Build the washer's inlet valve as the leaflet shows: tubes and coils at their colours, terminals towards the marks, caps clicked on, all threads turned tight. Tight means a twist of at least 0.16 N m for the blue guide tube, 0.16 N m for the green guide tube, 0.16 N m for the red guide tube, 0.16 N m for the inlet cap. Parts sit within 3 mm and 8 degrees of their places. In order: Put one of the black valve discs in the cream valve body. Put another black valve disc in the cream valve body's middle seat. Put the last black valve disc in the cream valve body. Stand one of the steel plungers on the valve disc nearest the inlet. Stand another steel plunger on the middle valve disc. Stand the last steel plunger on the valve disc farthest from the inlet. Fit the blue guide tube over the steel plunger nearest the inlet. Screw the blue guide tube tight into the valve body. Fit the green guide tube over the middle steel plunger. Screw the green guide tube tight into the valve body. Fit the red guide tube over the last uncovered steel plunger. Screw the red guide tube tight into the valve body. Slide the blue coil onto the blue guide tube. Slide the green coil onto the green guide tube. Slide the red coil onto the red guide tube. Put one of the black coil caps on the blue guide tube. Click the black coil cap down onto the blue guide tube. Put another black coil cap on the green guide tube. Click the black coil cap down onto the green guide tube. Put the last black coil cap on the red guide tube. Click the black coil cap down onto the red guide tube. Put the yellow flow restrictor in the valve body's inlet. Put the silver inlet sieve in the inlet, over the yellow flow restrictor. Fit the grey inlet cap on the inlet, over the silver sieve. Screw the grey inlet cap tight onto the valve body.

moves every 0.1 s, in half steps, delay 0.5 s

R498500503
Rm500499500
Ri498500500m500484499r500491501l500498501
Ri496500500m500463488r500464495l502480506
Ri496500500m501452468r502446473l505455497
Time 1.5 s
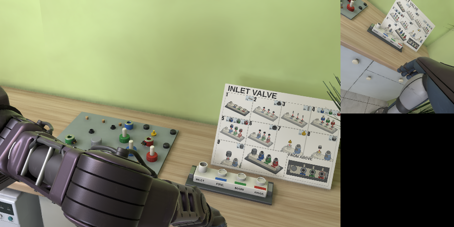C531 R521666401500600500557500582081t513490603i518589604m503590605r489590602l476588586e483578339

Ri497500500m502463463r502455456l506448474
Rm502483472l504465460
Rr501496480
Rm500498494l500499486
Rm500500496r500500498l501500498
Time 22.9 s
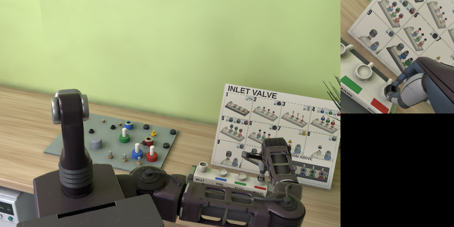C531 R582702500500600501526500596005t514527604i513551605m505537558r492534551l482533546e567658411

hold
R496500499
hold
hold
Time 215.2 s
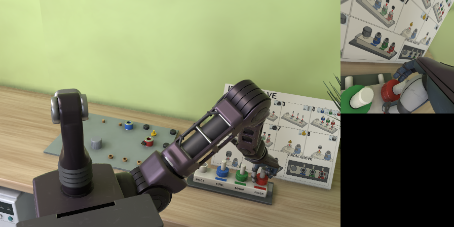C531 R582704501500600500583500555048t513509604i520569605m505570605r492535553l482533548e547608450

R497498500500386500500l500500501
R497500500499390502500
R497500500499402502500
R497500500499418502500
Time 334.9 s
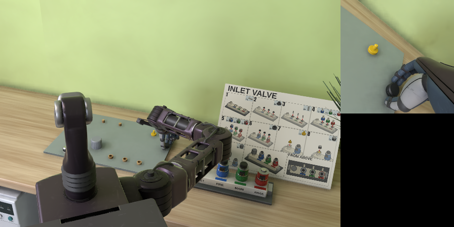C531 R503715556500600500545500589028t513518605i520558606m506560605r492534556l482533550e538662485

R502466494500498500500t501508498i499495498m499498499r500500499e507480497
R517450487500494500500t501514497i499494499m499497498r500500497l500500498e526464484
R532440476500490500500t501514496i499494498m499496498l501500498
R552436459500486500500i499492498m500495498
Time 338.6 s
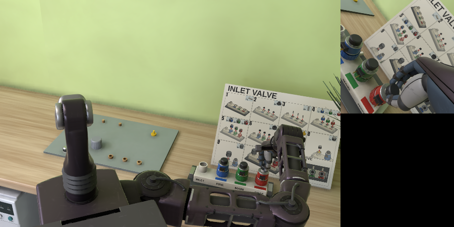C531 R582691500500600500495500600018t513522604i521552606m505553605r492535547l482535542e570660413

hold
R499502502
R500504503
R499506504
R498506503
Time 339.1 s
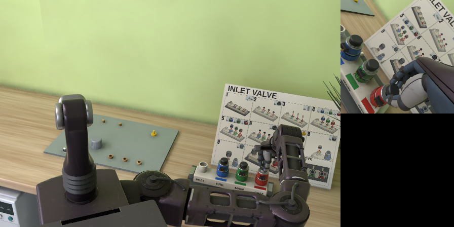C531 R582691500500600500495500600018t513522604i521552606m505553605r492535547l482535542e570660413

R496506502
R496506499
hold
hold
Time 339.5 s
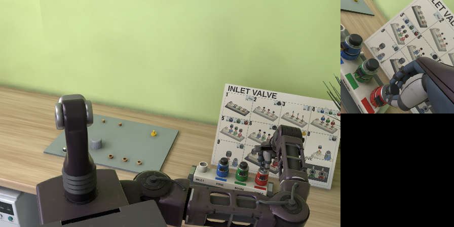C531 R582692500500600500495500600018t513522604i521552606m505553605r492535547l482535542e570660413

hold
Rt501506499i499496499m500498499
Rt501500500i500499500m500499500
Rt500498500i500502500m500502500
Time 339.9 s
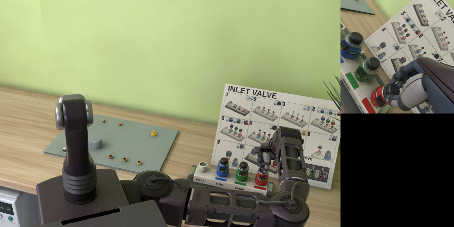C531 R582693500500600500495500600018t512522604i521552606m505553605r492535547l482535542e570660413

R497498500500502500500t500496500i500504500m500504500
R497496500t500494500i500510499m500507500r500500501l500500501
R498492499500500500500t500496500i499509499r500499503l500499502
R498486499t501500500i499505499r500498506l501498505
R498482499m500501500l500499503
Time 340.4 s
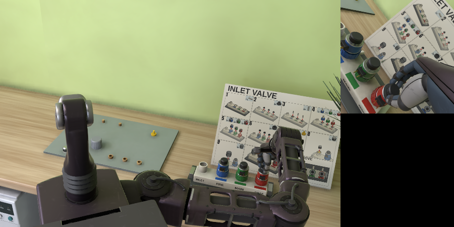C531 R582693500500600500495500600019t512521605i521552606m505554605r492535547l482535542e570660413

R498484499i500499500
R498490499t500501500r500500502l500500501
Rr500500502
hold
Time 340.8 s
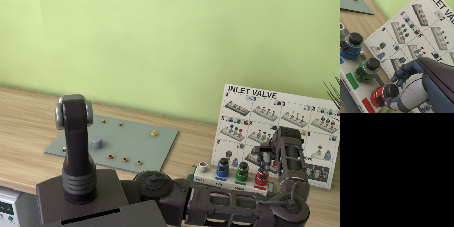C531 R582693500500600500496500600031t512516605i521560606m505560606r492535548l481535543e570660413

Rr500500502l500500501
Rl500500501
Rt500505500i500495500m500494500l501500503
hold
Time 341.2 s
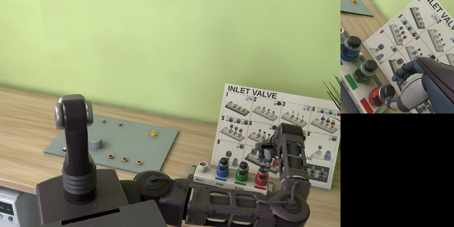C531 R582690500500600500496500600031t513518605i520561605m505561606r492533553l481533546e570659413

Rt500505500i500495500m500494500
R497498500500502500500t500505500i500495500m500494500
Rt500504500i500495500m500494500
Rt500504500i500495500m500494500
Rt500505500i500495500m500494500
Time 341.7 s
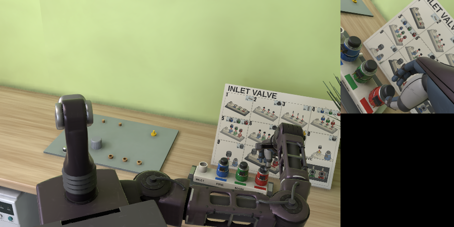C531 R582690500500600500496500600026t513520605i520559605m505558606r492533555l482533549e570659413

R497504500t500505500i500495500m500494500
R497506500t500505500i500495500m500494500
R499510502t500505500i500495500m500495499
R499512502t500505500i500494500
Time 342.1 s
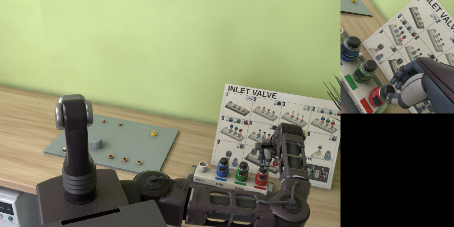C531 R582690500500600500496500600014t513525605i520552605m505551606r492533555l482533550e570659413

R497514500t499505500
R498516499t500508497i499496498m499496498r500500499l500500499
Rl500500498
R499514502r500500498
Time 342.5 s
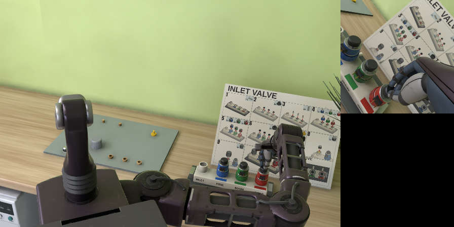C531 R582690500500600500496500600002t513531605i520547606m505544606r492533555l482533550e570659413

R499508502
R500500500
R500496500
R497490500r500501499l500500499
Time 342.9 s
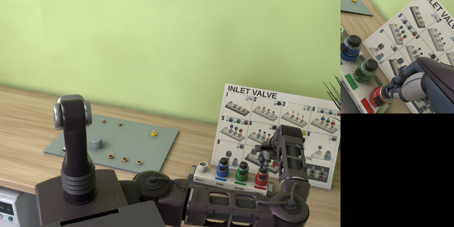C531 R582691500500600501497499600000t512533605i520544606m505541604r492533555l482533550e570659413

Rt501507498
R494494501t501508497i499498499m500498499r500501499
Rt501508497m500497499r500500499l500500499
Rt501509496i499497498m500496498r500500499
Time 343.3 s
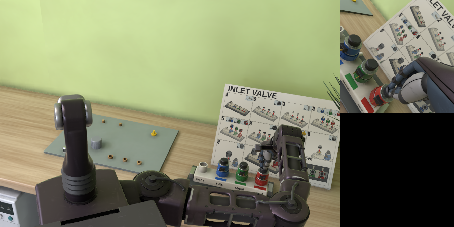C531 R582691500500600500497500600000t513533604i520542604m505540604r492533553l482533548e570659413

Ri499496499
R497500500500502500500t500502498i500502500m500502499
Rt500490501i501511501m501514501r500500502l500500501
Rt499482501i502516501m500517501r500499503l500500502
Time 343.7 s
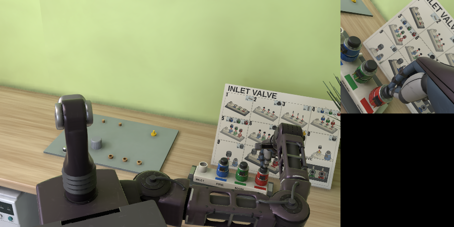C531 R582690500500600500496500600000t513536604i520543604m505540604r492534552l482533547e570659413

Rt499482502i500517501m500519502
Rm500512501r500500502
R497498500500502500500l500500501
Rl500500501
R497500500
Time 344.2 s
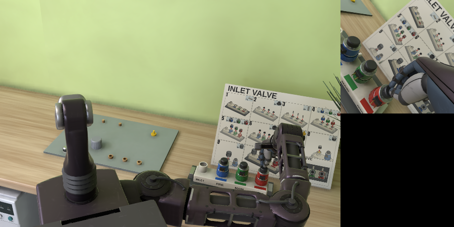C531 R582690500500600500497500600002t513532603i520548605m505547604r492534553l482533547e570659413

R497508500
R497514500
R497516500
R497514500
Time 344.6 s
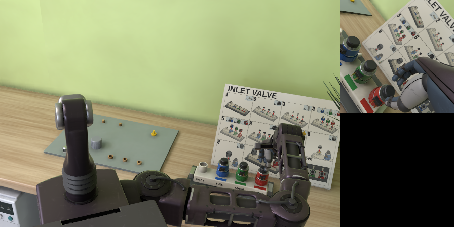C531 R582690500500600500498500600032t512517605i520562606m505562606r492534555l482533549e570659413

R497510500
R497504500
hold
hold
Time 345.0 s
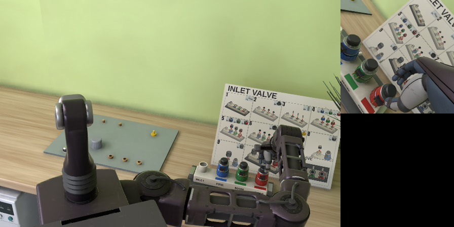C531 R582692500500600500498500600033t512517605i520562606m505562606r492534555l482533550e570659413

Rt500507500i500494500m500494500
R497498500500502500500
Ri500494500m500494500
Rt500505500i500494500m500494500
R497500500t500500499i500494500m500496500
Rt501504499i500497499m500497499
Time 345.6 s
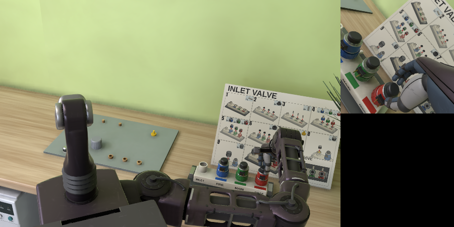C531 R582693500500600500498500600033t512517605i520562606m505562606r492534555l482533550e570659412

R497498500t501509497i499496498m500496497r500500498l501500499
R497496500t502514496i499495498m500494497l501500498
R497494500r500500497
Rt501512497i499494498l500500498
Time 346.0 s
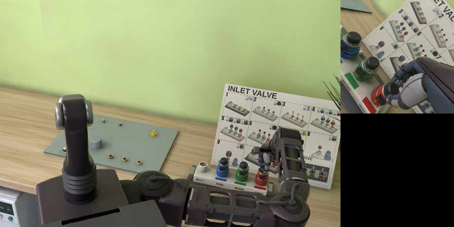C531 R582693500500600500499500600021t512523605i520556606m505557606r492534555l482533550e570659412

R497494500r500500498l500500498
Rr500500498
hold
Rr500500498l500500498
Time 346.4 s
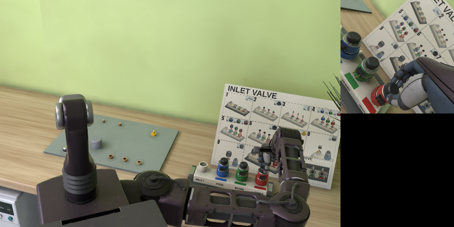C531 R582693500500600500499500600019t513524604i520555605m505555605r492534554l482533548e570659412

R496494499500502500500t501509498i499495499m500496499
Rt500503500i500498500m500499500r499500500l501500500e499508502
R497496500t500499500i500501500m500501500r500500501l500500501
Rt500496500i500503500m500503500
Rt500494500i500506500m500505500
R497496500t500493500i500507500m500507499r500500502l500500501
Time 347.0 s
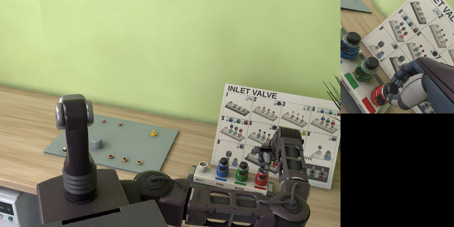C531 R582693500500600500499500600019t513524604i520555605m505555605r492534550l482533545e570659412

R497492500m500505499r500501503l500500503
R497486500m500502500
R497484500r499500503l500500503
R497482500501502498500
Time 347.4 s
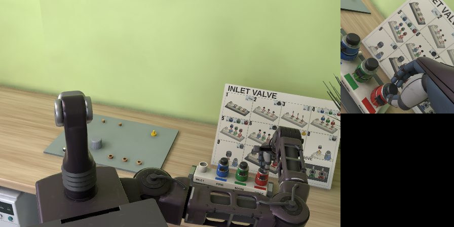C531 R582692500499600500500500600023t512522605i520557605m505558606r492534551l482533546e570660413

R497486500
R497492500
R497496500
hold
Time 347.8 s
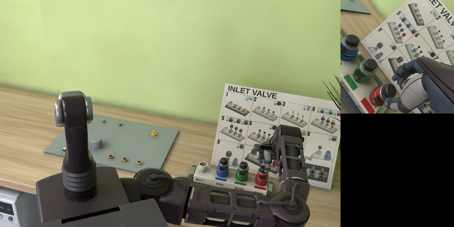C531 R582691500499600500500500600034t512516605i520563605m505563605r492534554l482533548e570660413

hold
hold
Rt500497501i499504501m500497498
Rt500490501i497512501m499485489
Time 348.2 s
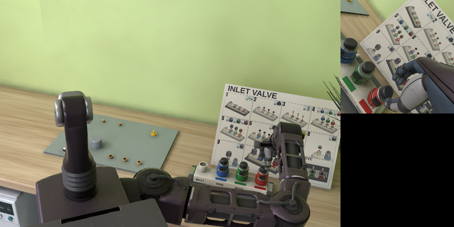C531 R582688500500600501501499600034t512516605i520563605m505562606r491534555l482533550e570659413

Rt500481500i496521500m499476474
Rt501478498i494521497m500480466
Rt501482498i495515497m501489471
hold
Rt500496499m500498494
Rm500499495
R496496502t500505501i500494501
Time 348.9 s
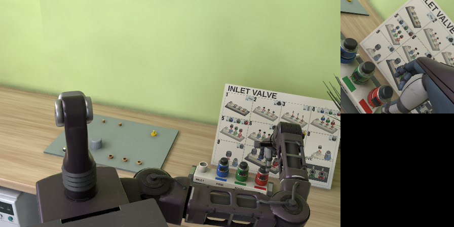C531 R582688500500600501501499600045t512503606i517579607m504543588r491534555l482533550e570659413

R491482506t500516501i500488501
R483468513i500488501e502480511
R463468527t500512500i500486500e504470525
R441474546t500512500i500486501e503474540
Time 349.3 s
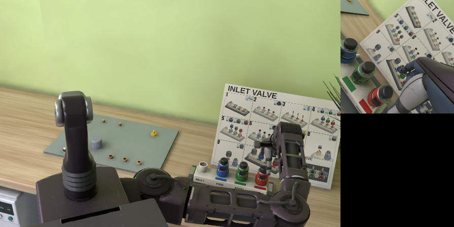C531 R582688500500600501501499600061t513489603i513590604m505536566r491534555l482533550e570659413

R424484561500498500500t500514500i500487500
R415488569t500513500i500488500
R412496570t500510500i500488500
R411498571t500508500i500495500
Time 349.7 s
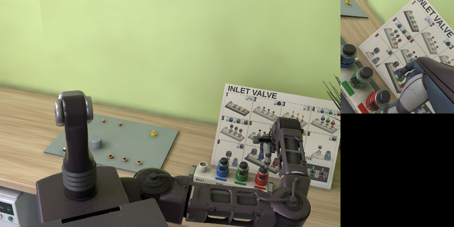C531 R581684502500600501501499600041t513504605i513577605m505536562r491534555l482533550e570657414

R409502570500498500500t500502500i500495500
R409504570t500503500i500497500
R411508571t500502499i500495499
R411508571t500507498i501491498m500500498r500500498l500500499
